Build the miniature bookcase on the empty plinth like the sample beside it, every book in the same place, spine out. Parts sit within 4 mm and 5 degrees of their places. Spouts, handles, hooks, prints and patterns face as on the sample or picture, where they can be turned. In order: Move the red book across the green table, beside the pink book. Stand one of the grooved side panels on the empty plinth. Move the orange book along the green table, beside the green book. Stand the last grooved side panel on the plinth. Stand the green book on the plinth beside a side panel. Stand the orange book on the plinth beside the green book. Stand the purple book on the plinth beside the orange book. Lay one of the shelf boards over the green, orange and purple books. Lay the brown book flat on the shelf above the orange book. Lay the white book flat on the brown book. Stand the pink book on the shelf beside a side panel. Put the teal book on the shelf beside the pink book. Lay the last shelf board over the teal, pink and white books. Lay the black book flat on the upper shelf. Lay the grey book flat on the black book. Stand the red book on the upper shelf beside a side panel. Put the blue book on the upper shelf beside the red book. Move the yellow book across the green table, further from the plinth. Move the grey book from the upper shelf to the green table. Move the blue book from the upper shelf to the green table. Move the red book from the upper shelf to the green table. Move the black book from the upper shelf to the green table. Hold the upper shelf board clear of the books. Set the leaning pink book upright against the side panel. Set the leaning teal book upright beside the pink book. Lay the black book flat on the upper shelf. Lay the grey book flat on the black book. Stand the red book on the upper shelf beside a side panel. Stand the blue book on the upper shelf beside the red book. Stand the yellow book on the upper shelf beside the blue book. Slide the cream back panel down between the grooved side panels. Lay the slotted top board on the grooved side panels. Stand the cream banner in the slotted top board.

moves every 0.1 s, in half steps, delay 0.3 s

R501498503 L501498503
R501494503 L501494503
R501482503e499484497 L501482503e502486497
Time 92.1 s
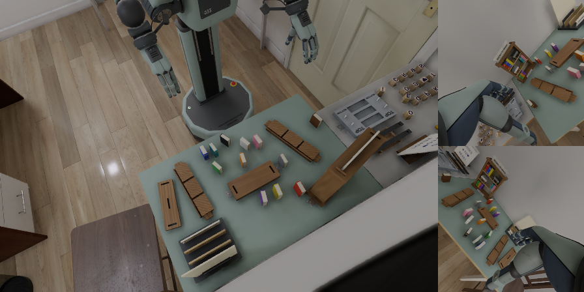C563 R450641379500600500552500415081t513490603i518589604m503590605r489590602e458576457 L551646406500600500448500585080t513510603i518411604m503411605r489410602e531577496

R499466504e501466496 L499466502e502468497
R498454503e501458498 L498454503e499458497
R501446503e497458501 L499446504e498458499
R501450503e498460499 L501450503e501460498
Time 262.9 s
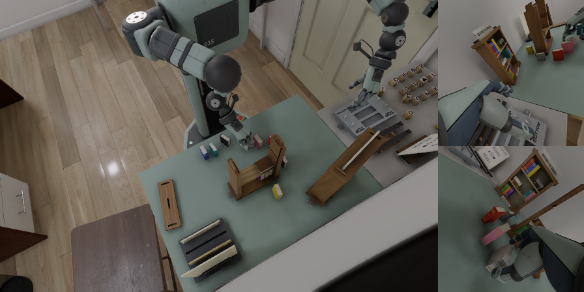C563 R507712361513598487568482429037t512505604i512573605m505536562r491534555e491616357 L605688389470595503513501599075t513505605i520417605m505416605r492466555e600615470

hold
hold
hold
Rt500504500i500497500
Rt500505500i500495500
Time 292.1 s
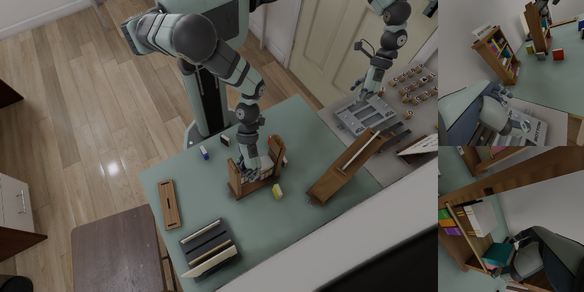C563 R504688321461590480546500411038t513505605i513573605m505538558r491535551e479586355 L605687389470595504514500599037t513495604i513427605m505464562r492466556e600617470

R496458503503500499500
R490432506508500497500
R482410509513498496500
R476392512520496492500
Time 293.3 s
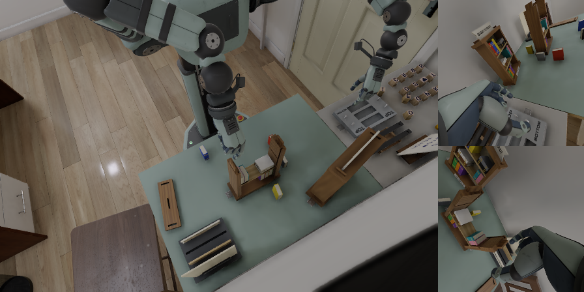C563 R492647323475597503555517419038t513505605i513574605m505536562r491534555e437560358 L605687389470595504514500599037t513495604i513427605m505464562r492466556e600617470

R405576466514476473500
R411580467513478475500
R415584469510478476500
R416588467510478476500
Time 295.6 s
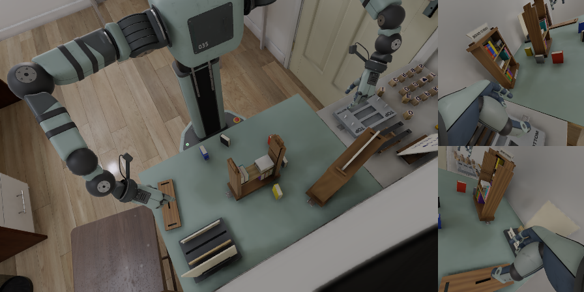C563 R437686301514595527589500454038t513505605i513574605m505536562r491534555e375606350 L598688385470595504514500599037t513495604i513427605m505464562r492466556e594617467

hold
hold
hold
hold
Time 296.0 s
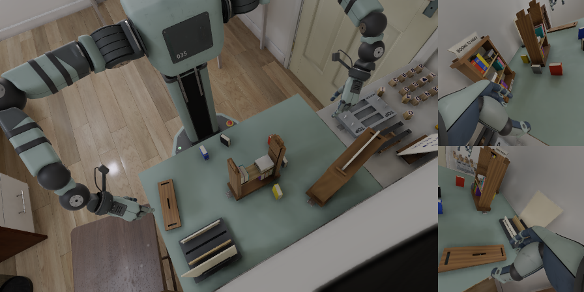C563 R424688295515595527588499453038t513505605i513574605m505536562r491534555e363606345 L585686378471595505515499599037t513495604i513427605m505464562r492466556e583617460

hold
L492496498
hold
hold
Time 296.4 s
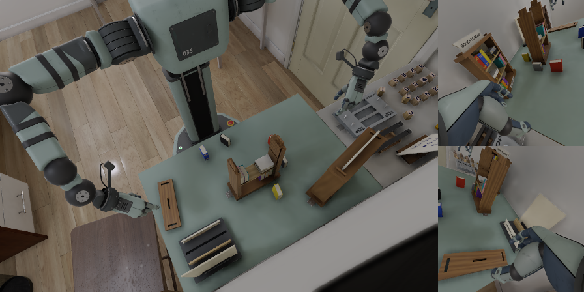C563 R428686297514595527588500453038t513505605i513574605m505536562r491534555e364606345 L589688380470595504514500599037t513495604i513427605m505464562r492466556e584617460

hold
hold
Rt500499500i501502501m500500504
Rt500494500i503508501m499504519
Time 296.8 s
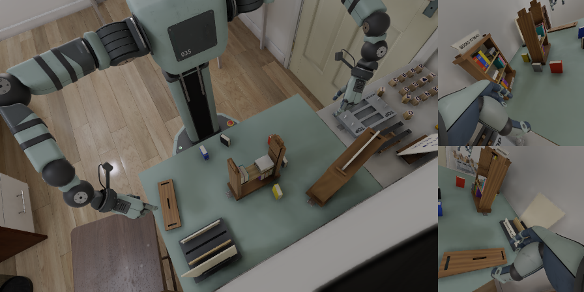C563 R426687297515595527588500453038t513505605i513574605m505536562r491534555e364606345 L588687379470595505514500599037t513495604i513427605m505464562r492466556e583617460

Rt500489500i505511500m499524537
Rt500487499i505510499m500544538
Rt500490498i504508498m501545524
Ri503505499m501533508
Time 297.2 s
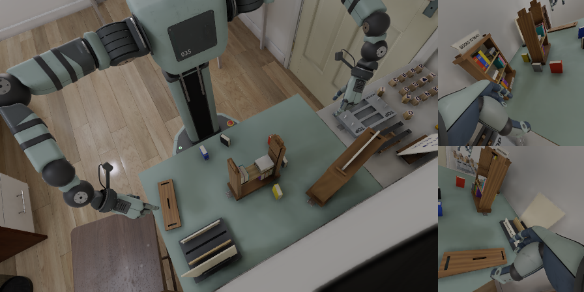C563 R426687296515595527588500453044t513502605i515579606m505537574r491534555e364606345 L587687379470595505514500599037t513495604i513427605m505464562r492466556e583617460

Rm501517500
Rt500499500
hold
hold
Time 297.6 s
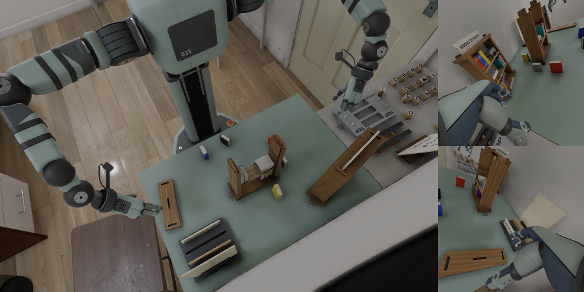C563 R426687296515595527588500453081t513490603i520589604m505585606r491534555e364606345 L588687379470595505514500599037t513495604i513427605m505464562r492466556e583617460

R503500499497502501500t500507502i500498501m500498500
R509500496497504501500t500510501i500495501m500495500
R518502491495506502500t500511501i500492501m500492500
R527504487491510504500t500510500i500490500m500490500
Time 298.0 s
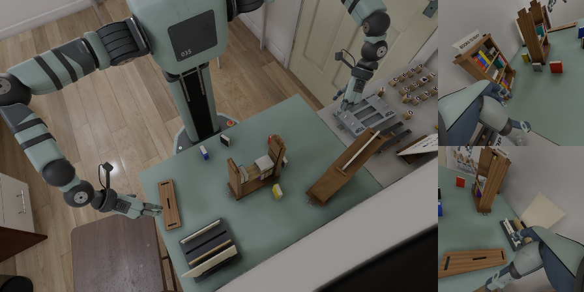C563 R426687296515595527588500453081t513489603i520588605m506590605r491534555e364606345 L588687379470595505514500599037t513495604i513427605m505464562r492466556e583617460

R538506483487514507500t500509500i500490500m500489500
R547508475485518508500t500510500i500490500m500488500
R557512468481522511500t500511500i500490500m500488500
R563512465480524512500t500512500i500490500m500489500
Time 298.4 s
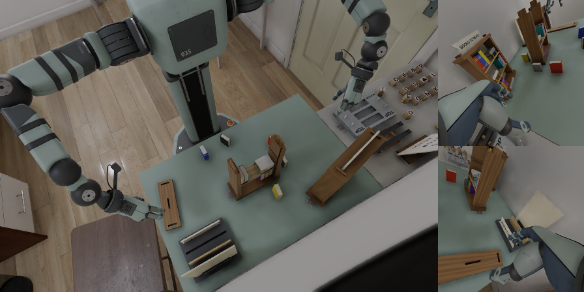C563 R431688293514597521585499448064t513502605i520578606m505580605r491534555e366605343 L587687379470595505514500599037t513495604i513427605m505464562r492466556e583617460

R568512463478526511500t500511500i500490500m500489500
R571514462477528510500t500510500i500490500m500489500
R571516462477528513500t500503500i500494500m500495500
R572514461477526513500t500503500i500494500m500495500
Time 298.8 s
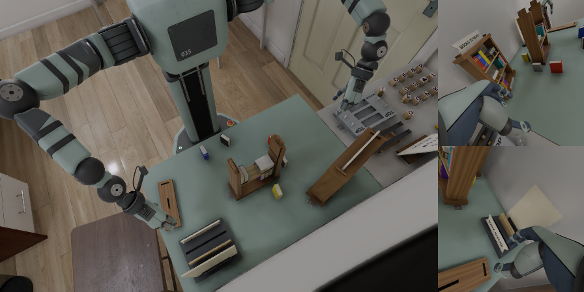C563 R444691285508600506575498434039t513515605i520566606m505566605r491534555e375602336 L587687379470595505514500599037t513495604i513427605m505464562r492466556e583617460

R569514461477526510500t500502499i500497499m500498499
R565516461478524511500t500507499i500495499m500496499r500500499e606524473
R558522462481520511500t500502500i500499500m500498500r500500501
R546526467486516506500t500503500i500498500m500499500r501500500
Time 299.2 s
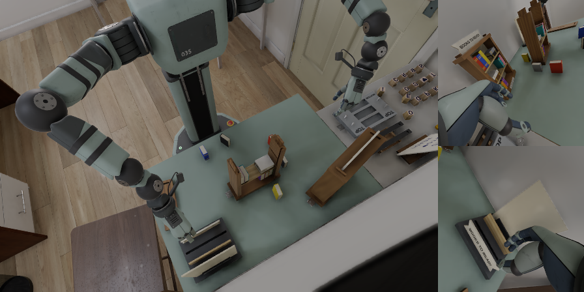C563 R460694276498599489561492421024t513521605i520557606m505558605r491534555e396600326 L588687379470595505514500599037t513495604i513427605m505464562r492466556e583617460

R530526473492510503500t500499500i500501500r500500501
R516526477t500499500
R506520483
R502512492
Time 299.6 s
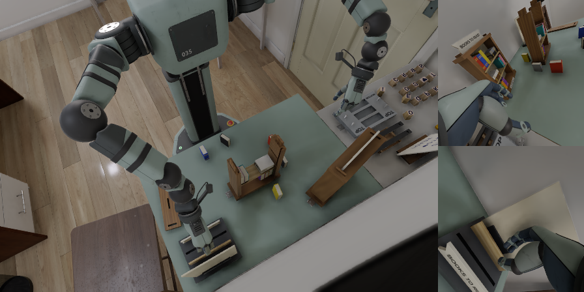C563 R473700268490597478550486414017t513525604i520554605m505555605r492534555e417606322 L588687379470595505514500599037t513495604i513427605m505464562r492466556e583617460

R499506497
hold
hold
hold
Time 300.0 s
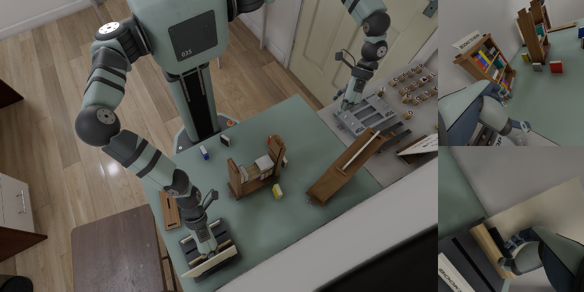C563 R475704265489597478549485414019t513524604i520555605m505555605r491534556e422611322 L588687379470595505514500599037t513495604i513427605m505464562r492466556e583617460

R497498501
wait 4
R496500500
hold
hold
hold
R497504496499502502500
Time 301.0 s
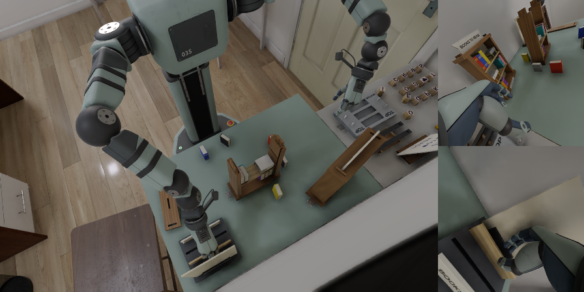C563 R475704265489597477549485414019t513524604i520555605m505555605r491534556e422611322 L588687379470595505514500599037t513495604i513427605m505464562r492466556e583617460

R499514493
R499524493
R498530495
R498528495m500501501
R499522497
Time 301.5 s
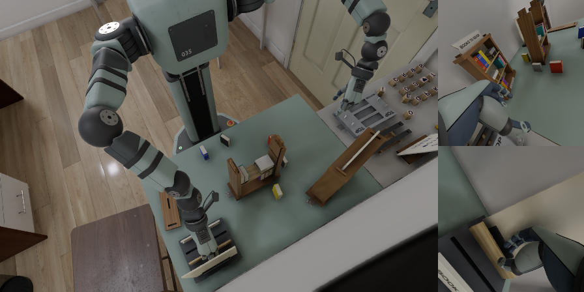C563 R474706264488597477548486414019t513524604i520555605m505555605r491534556e424613322 L588687379470595504514500599037t513495604i513427605m505464562r492466556e583617460

R499512497502500501500
Rm500503501
hold
hold
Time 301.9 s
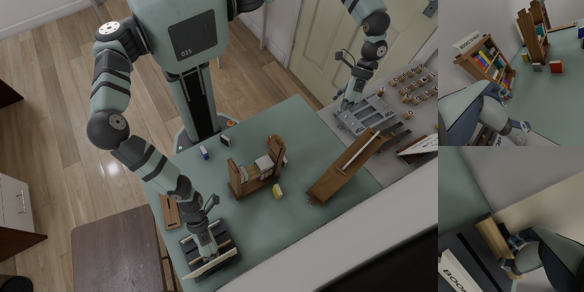C563 R474711263488597477548485414018t513524604i520555605m505554605r491534556e425617322 L588687379470595504514500599037t513495604i513427605m505464562r492466556e583617460

Rt500503500i500497500m500497500
Rt500504500i500496500m500495500
Rt500504500i500496500m500495500
Rt500504500i500495500m500495500
Rt500504500i500495500m500495500
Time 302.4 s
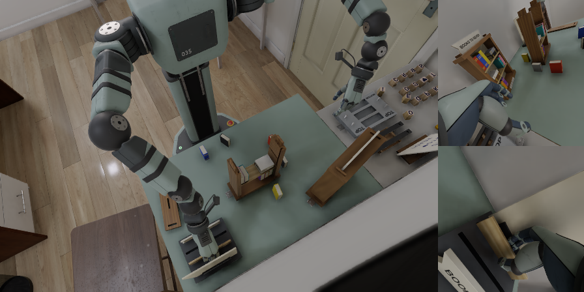C563 R474712263488597477548486414016t513525604i520554605m505552605r491534556e426618322 L588687379470595504514500599037t513495604i513427605m505464562r492466556e583617460

Rt500504500i500495500m500494500
Rt500504500i500495500
Rt500499500i500495500m500499499
Rt500502500i500498500m500497499
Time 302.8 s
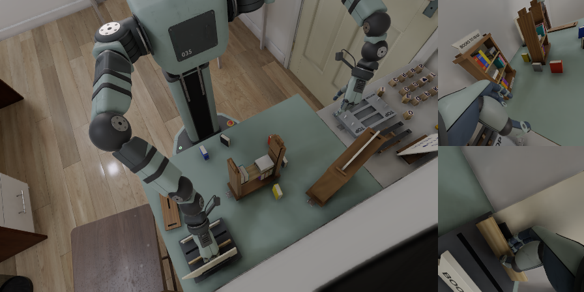C563 R475712263488597478548486414005t513529604i520548605m505546606r491534556e426618322 L588687379470595505514500599037t513495604i513427605m505464562r492466556e583617460

Rt501508497i499498498m500495497r500500499
Rt501515495i498497498m499493497r500500497
Rt501517494i498495498m499492496
Ri499495498
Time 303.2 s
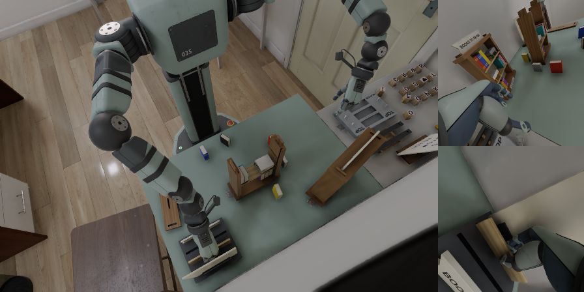C563 R475712263488597478548486414004t513528605i520545606m505544606r491534556e426618322 L588687379470595504514500599037t513495604i513427605m505464562r492466556e583617460

Rt502514495i499494498r500500498
R497492501r500500498
R497480501r500500498
R496466503502500496500
R495456506504502493500r500500498
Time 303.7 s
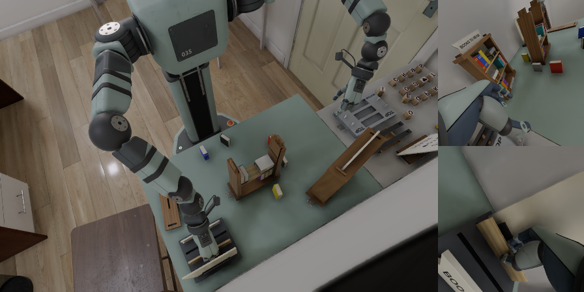C563 R475712263488597478548486414001t513531604i520545605m505544606r491534552e426618322 L588687379470595505514500599037t513495604i513427605m505464562r492466556e583617460

R486448513507506481500
R478444520515510467500
R469438529521514455500t501514495r500501498e394474509
R463430537527518447500e375484519
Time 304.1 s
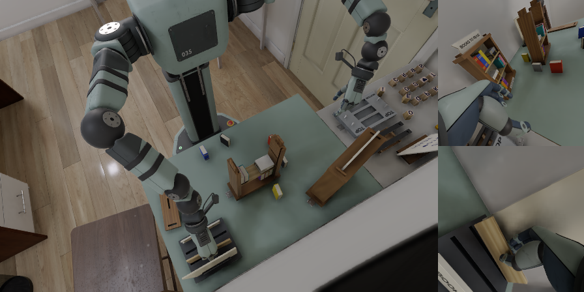C563 R474706263490597479548486413001t513531604i520545605m505544606r491534550e423613322 L588687379470595505514500599037t513495604i513427605m505464562r492466556e583617460

R464432544530520441500
R469448552532524442500
R476470560535528446500r500501499
R484490566537532449500
